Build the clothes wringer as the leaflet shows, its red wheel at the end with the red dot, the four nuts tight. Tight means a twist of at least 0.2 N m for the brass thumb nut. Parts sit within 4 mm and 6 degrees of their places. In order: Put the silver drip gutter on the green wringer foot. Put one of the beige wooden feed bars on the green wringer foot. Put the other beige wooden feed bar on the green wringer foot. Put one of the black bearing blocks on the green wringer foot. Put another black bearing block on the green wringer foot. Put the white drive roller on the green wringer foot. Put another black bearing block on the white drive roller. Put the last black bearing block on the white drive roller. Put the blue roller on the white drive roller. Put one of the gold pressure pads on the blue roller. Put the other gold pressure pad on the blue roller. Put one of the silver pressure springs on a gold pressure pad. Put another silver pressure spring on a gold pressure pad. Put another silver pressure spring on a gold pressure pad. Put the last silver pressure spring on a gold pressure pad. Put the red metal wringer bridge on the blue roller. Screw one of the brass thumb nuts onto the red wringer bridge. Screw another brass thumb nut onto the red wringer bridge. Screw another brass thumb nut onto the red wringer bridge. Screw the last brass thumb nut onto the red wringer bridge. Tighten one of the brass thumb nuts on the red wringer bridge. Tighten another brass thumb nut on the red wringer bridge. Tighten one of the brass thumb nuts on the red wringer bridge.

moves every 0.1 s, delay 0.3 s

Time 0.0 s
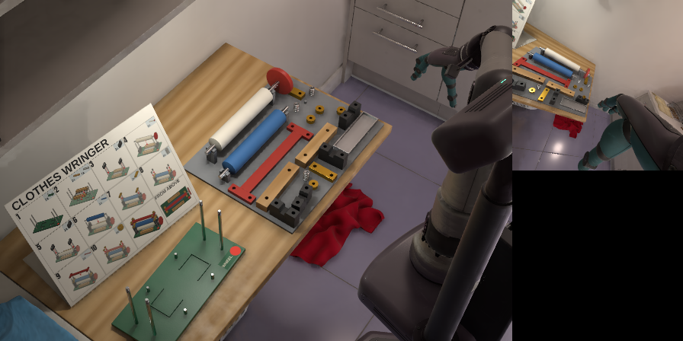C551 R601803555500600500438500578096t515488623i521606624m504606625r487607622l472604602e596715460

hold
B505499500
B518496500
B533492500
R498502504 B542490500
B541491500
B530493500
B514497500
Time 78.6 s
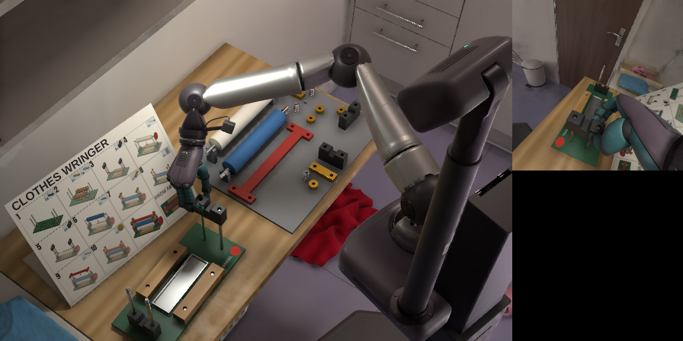C551 R465842501529594480446498416018t515531624i523564625m506564625r490543556l478542551e549780549

R501548499
R501538499
R502528499e496519500
R502517500
hold
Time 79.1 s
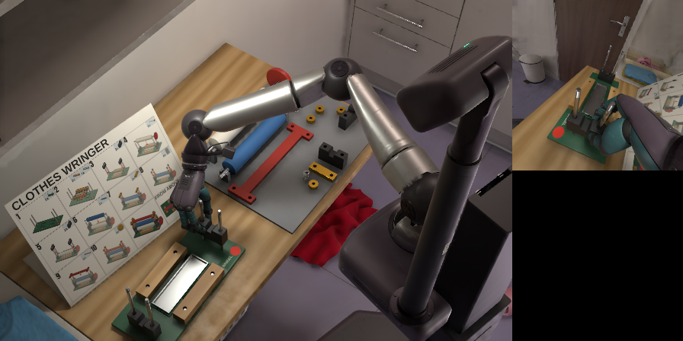C551 R465863501529593479446498416018t515531624i523564625m506564625r490543556l478542551e546792550

hold
hold
R501499500
hold
hold
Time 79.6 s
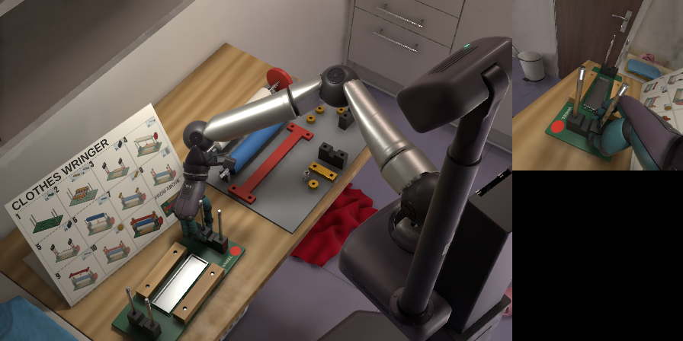C551 R465871500529593479446498416018t515531624i523564625m506564625r490543556l478542551e545796550

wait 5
Rt502529488i499485495m500487495
Rt500514496i499493498m500494498
Rt500499500i499500500m499500500
Rt500498500i499502500m499502500
Rt500497500i500504500m500503500
hold
Ri500502500
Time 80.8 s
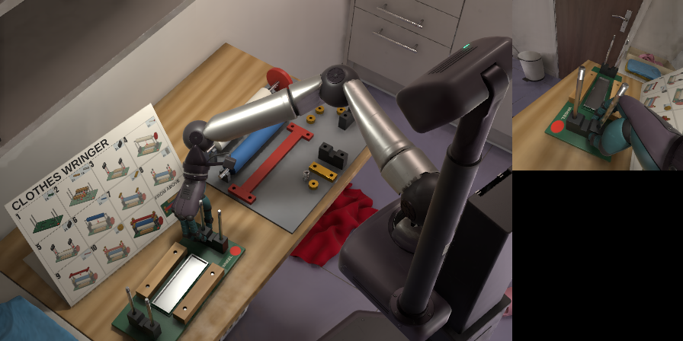C551 R465871500529594480446498416020t515530624i523565625m506565625r490543556l478542551e545796550

R501491500t500498500i500499500r500498502l500499502
R501480500i501499500r500499504l500499503
R502476500i501500500r500497504l501498506
R502482499r500499505l500499504
Rr500500504l500500503
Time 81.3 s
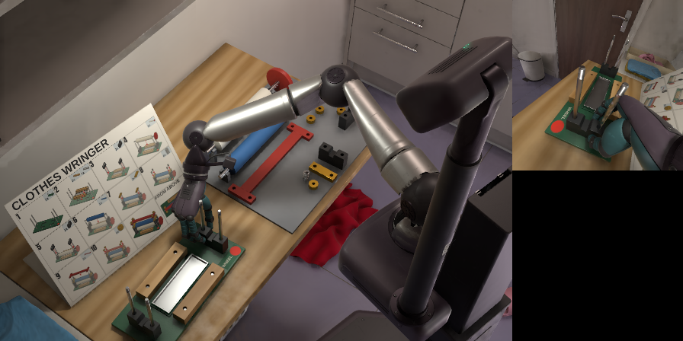C551 R465870500529593479446498416026t515527624i523568625m506568625r490543556l478542551e545796550

Rr500500504l500500502
Rm501500500r500500502
R501499500r500500502
R501494500t500492500i500507500m500508500r500500502l501500501
R500475501t500486500i500513500m500514500
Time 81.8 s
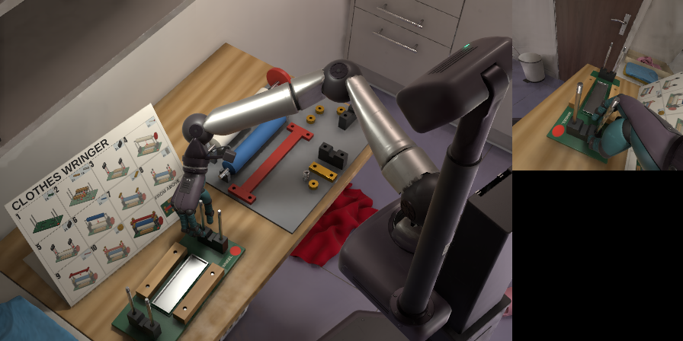C551 R465864500529594480446498416027t515526624i524568625m506568625r490541563l478540557e546792550

R500454502i500512500
R499437504l500499501e506470497
R500430505500502500500e508468497
R500427507501507500500
R501427510502513501500
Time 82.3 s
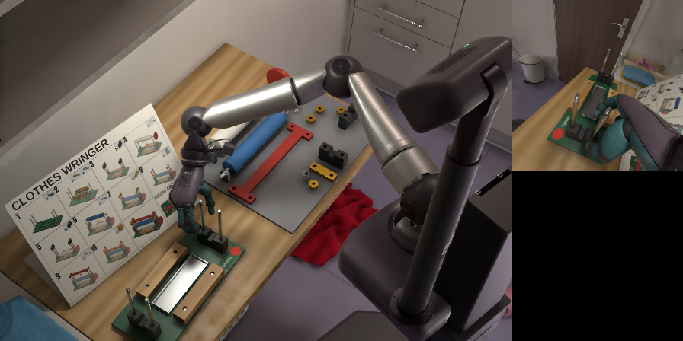C551 R465856501529594479446498416052t514513624i524580625m506581625r490540566l479540559e547789550

R502428513504518502500
R503429516504520502500
R504431522505522502500e533454491
R506437529505523502500
R509450540505524501500
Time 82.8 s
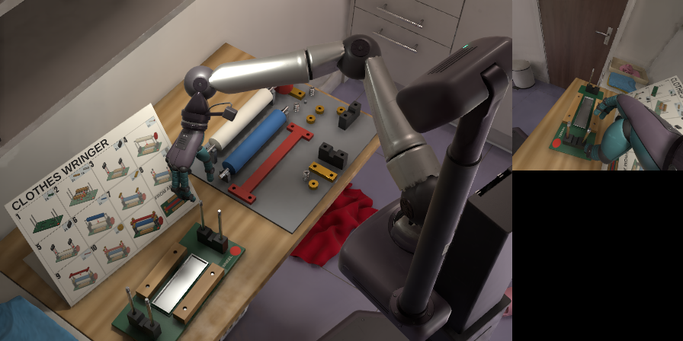C551 R464830504525594479436499423055t515512624i524582625m506582625r490540566l479539560e554772549

R512467549506524501500
R514489555506524500500
R516508557506524500500
R517521556506524500500
R518527554506523500500
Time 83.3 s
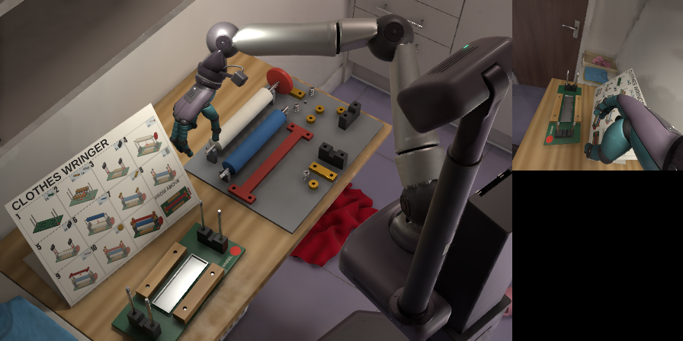C551 R467806519515597479414503450055t515512624i524582625m506582625r490540566l479539560e568756545

R518530553506523500500e523496499
R518531553506524499500e519496499
R518531553506524498500e515495497
R519531552506524498500e510494496
R520532552506524498500e506494496
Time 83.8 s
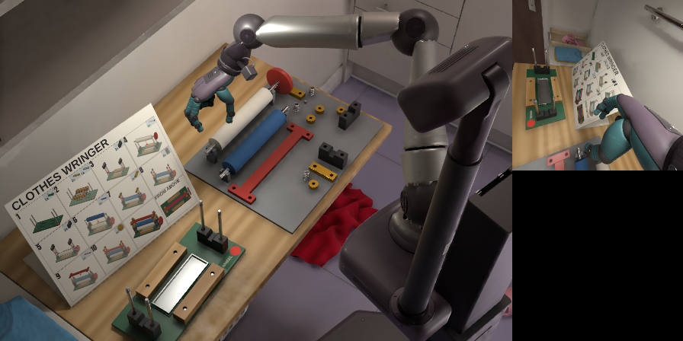C551 R473815541510598483402506481055t515512624i524582625m506582625r490540566l479539560e580751544

R520532553506524497500e503495496
R521533554506524497500
R522533555506524496500
R523534555506523496500
R523534555505523496500
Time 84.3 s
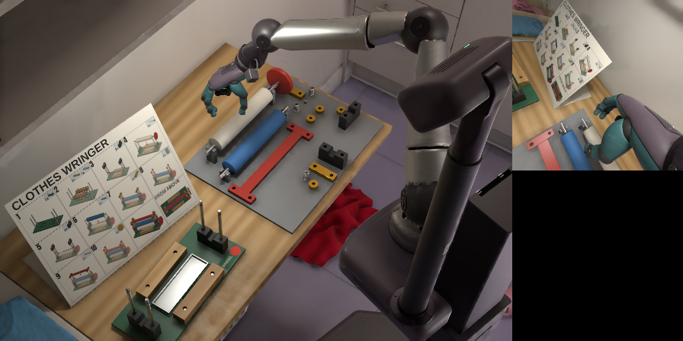C551 R480828563508599487402510515055t515512624i524582625m506582625r490540566l479539560e584749543

R522534554504522496500
R519533551504520496500
R515531544503516497500
R510528536503512498500
R506524526502508498500
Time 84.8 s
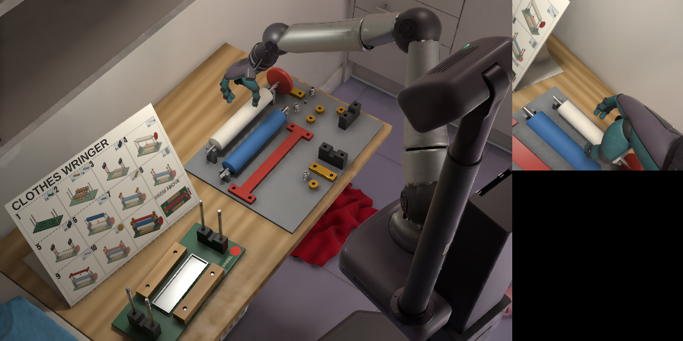C551 R489842586510599490412513546055t515512624i524582625m506582625r490540566l479539560e581749543

R502520517
R500513509
R500508504501500500500
hold
hold
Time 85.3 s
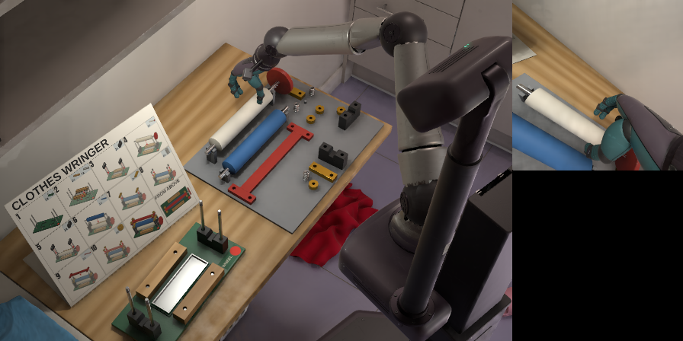C551 R492853598512599491420515558055t515512624i524582625m506582625r490540566l479539560e575755546

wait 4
R500499499
hold
hold
R500499499
hold
hold
R501501499
